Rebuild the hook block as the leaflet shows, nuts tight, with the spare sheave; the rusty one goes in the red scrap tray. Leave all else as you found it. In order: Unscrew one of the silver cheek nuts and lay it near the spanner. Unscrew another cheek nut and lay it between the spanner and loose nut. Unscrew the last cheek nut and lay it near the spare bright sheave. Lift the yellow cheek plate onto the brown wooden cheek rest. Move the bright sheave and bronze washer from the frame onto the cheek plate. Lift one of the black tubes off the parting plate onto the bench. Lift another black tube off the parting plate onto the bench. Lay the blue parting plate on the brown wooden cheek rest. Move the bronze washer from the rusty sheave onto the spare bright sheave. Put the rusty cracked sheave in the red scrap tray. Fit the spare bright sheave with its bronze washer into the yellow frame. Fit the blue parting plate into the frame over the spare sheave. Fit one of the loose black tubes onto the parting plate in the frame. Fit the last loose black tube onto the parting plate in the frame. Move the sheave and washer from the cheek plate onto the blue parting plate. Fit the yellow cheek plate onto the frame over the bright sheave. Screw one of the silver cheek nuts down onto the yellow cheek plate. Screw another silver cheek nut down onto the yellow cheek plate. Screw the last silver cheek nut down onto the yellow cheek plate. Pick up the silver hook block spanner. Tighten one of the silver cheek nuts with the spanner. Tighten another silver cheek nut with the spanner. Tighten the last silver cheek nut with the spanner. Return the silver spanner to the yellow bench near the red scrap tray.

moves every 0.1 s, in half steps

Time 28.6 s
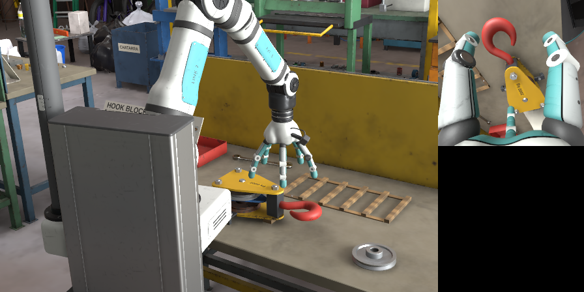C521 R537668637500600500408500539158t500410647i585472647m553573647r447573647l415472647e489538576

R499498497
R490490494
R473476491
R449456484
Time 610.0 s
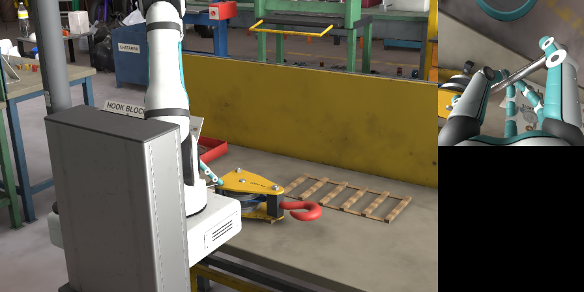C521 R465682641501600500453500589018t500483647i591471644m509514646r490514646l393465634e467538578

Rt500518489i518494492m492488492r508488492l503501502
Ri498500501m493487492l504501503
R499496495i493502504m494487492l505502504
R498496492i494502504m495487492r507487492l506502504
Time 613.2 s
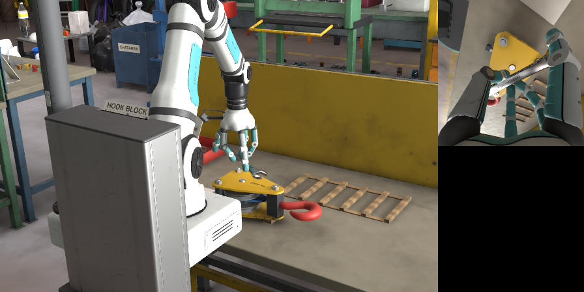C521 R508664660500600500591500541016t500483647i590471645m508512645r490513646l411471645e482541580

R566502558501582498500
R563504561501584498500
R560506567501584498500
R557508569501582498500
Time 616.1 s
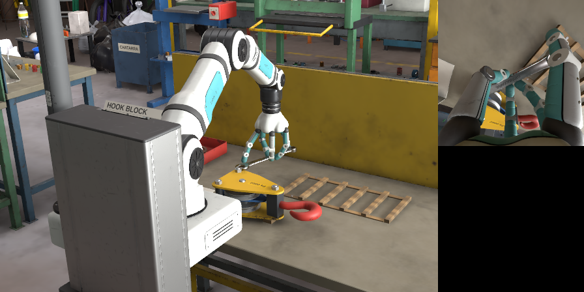C521 R534681698500600500556500417016t500482647i590471645m508512645r489511645l411471645e498576612

R481500512500482500500
R478500513502480501500
R478498513502478501500
R478498510500476500500
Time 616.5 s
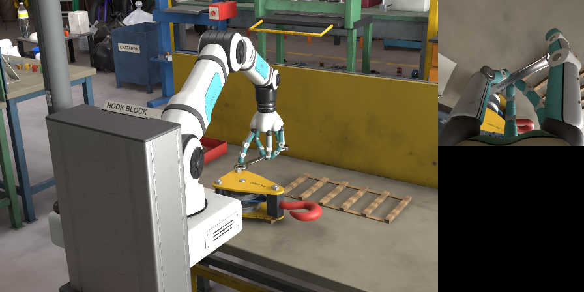C521 R530681702500600501567500426016t500482647i590471645m509512645r490511645l411471645e496577613

R476498509500476500500
R474498508499476502500
R474498508499476502500
R479500504500478500500
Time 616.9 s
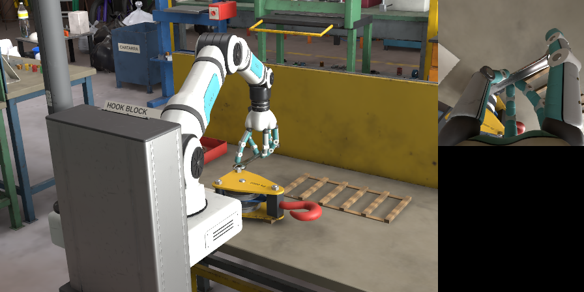C521 R525681705500600501579500438016t500482647i590471645m509512646r490511645l411471645e494579615

R481500500500482500500
R487498495
R493498489497494501500
R496500484
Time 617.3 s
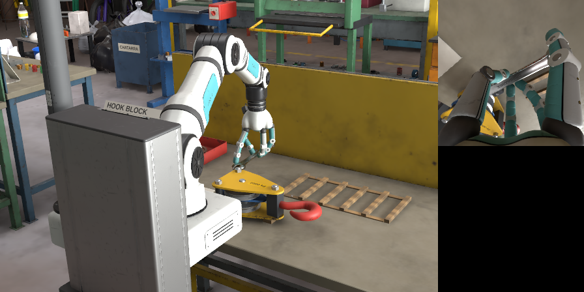C521 R523681706500600501584500445016t500482647i590471645m510512646r491511645l411471645e493579615

R493500480m498486493r499489495
R492500479499498502500
R493500480m494486491
R495502481
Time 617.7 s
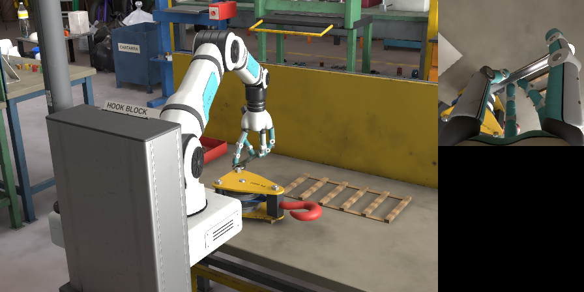C521 R523681704500600501584501446016t500483647i590471645m514512647r492510644l414470646e493577614

R495500481m492486491r497492497
R498498492t500503498m492499497r508499497l497501499
Rt500504498r509499497l499500499
Rt500491507i523493484m499508505r502507505l476492483
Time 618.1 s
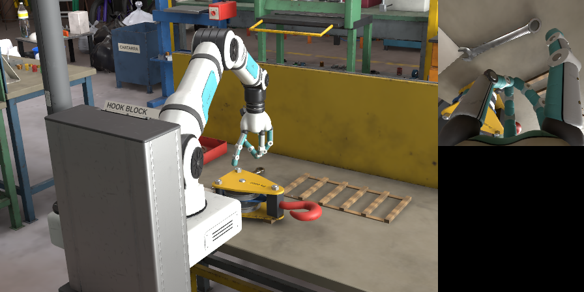C521 R522681702500600500584500446000t500496640i590471645m508505642r492505642l411471645e493576614

Rt500493507m499505505r501505505
Rt500495506r501503504l480493486
Rt500502502m498498501r502498501
Rt500505500m497496500r503495500
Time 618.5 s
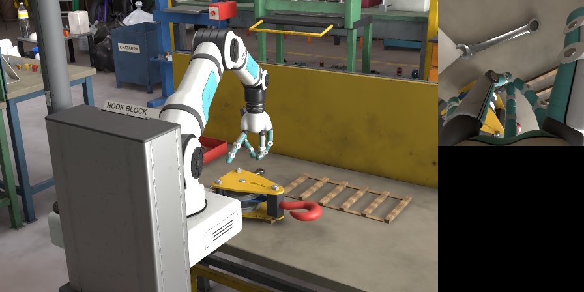C521 R522682702500600500584500446007t500490647i612464630m507510647r493510647l387463629e493576614

Rt500506500m496496500r504495500
R496502500500502500500t500495500m501502500r499502499
R484512504500508500500t500490500m503506499r497506499
R469526509500516500500t500487499m505509499r495509498
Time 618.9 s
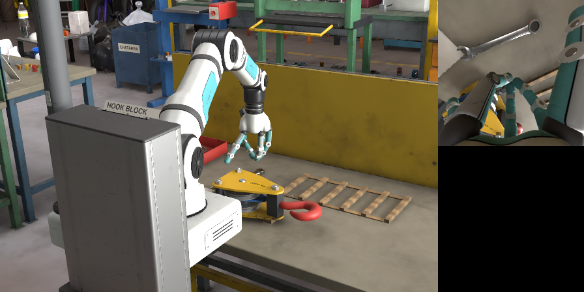C521 R520683703500600500583500444007t500489647i612464629m508509647r492509647l387463629e492577615

R456538515500526500500t500488500m506510500r494510500
R448546520500530500500t500490500m506509500r494509500
R445548521501528498500
R453540516501524498500
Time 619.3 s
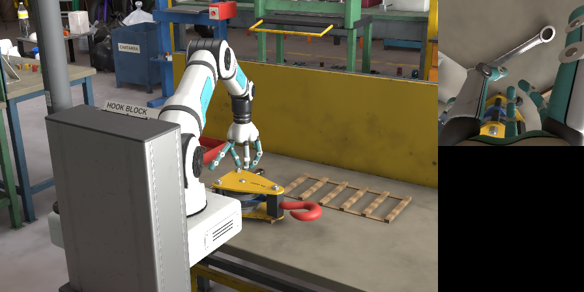C521 R510693707500600499570499429031t500476647i612464629m514519646r486519646l387463629e488583619

R466526510502518501500
R481516505502512501500
R493506500
hold
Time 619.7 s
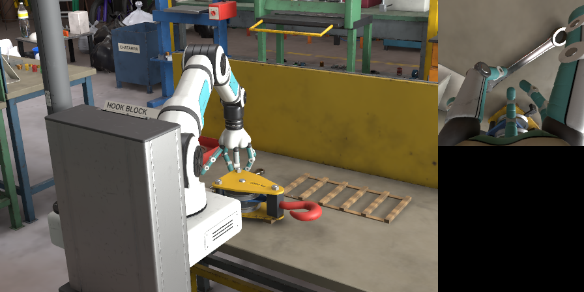C521 R505697709500600500563500422034t500475647i612464629m515520646r485520647l387463629e486586621

hold
hold
hold
R501510498500498500500
R500524500
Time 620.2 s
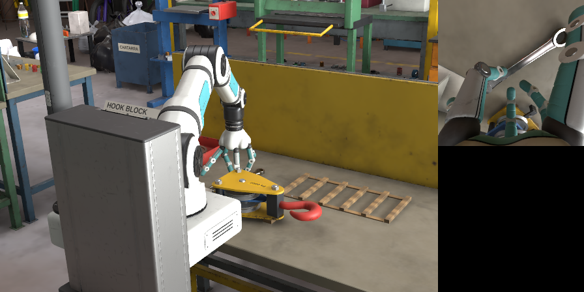C521 R505699709500600500563500423034t500475647i612464629m515520646r485520647l387463629e486587621

R500528500500498500500
R501524498
R502520497
R502514497
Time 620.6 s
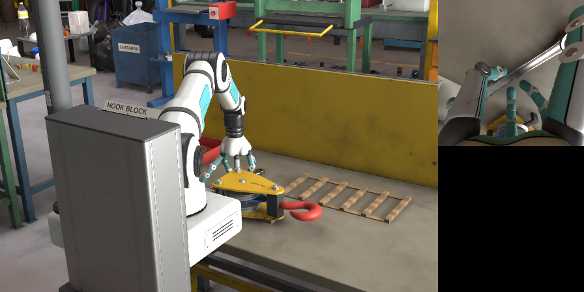C521 R505704710500600500564500423034t500475647i612464629m515520646r485520647l387463629e486591622

R499506497
R499500497
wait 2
Rt500504500m498498500r502497500
Rt500505500m497496500r503496500
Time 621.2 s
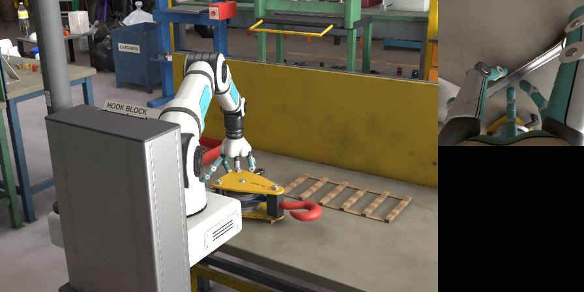C521 R505705710500600500564500423033t500476647i612464629m515520646r485520647l387463629e486592623

Rt500505500r503496500
Rt500505500m497496500r503496500
Rt500505500m497496500r503496500
Rt500505500m497496500r503496500
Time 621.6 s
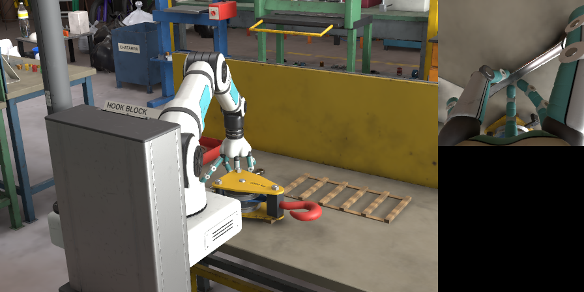C521 R505705710500600500564500423023t500481647i612464629m512516647r488516647l387463629e486592623

Rt500500499m497496500r503496500
Rt500499499m497496500r500499499
Rt500505498m498497499r502496498
Rt500509497i497501503m498497497r503495497l503501502
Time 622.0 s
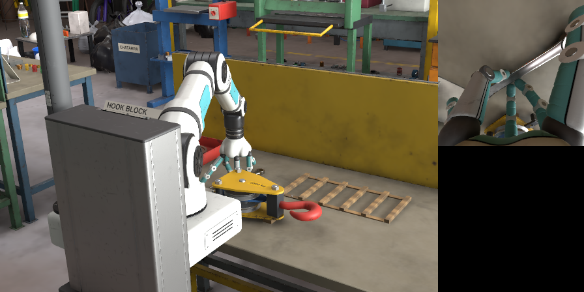C521 R505705710500600500564500423016t500483647i612464629m509512647r491513646l387463629e486592623

Ri496501504r502496498l504501504
Ri495501504m499497498l505502504
Ri495501504m499497499r502496498l505502504
Rt500504498m498497498l503501502
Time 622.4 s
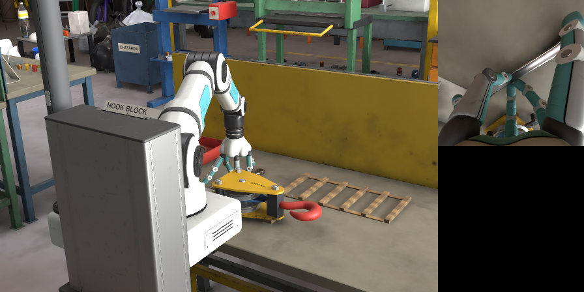C521 R505705710500600500564500423011t500488645i607465634m508512646r492512646l395466636e486591623

Rt500504498i495502504m498496498r503495497l499500499
Rt500505497i495502504m497495497l497499498
Rt500506497i495502504r504494496
Rt500507496i496501503m497494496r504493496l498499499
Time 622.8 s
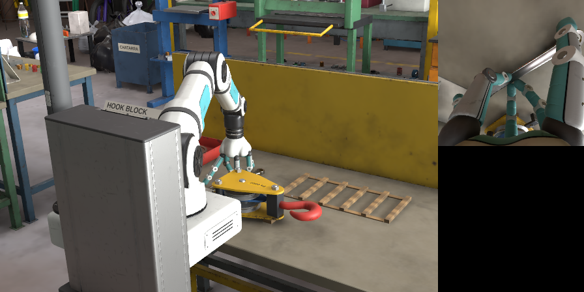C521 R505705710500600500564500423011t500488645i602467638m508512645r492512646l395466636e486591623

hold
Rt500508495i498501501m496493495r504492495l502501501
Rt500509495i498501501m495492495r505491495
Rt500510494i497501501r505491494l501500501
